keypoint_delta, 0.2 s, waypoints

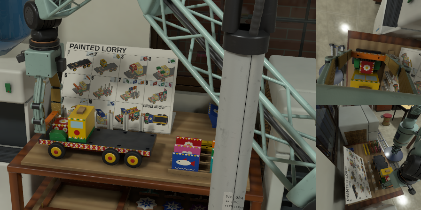R -322 642 1338, 0 100 0, 15 0 99, 131. Camera 756, 2 40 92, 100 -4 0

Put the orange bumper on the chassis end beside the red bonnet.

R501505500501500508499500492
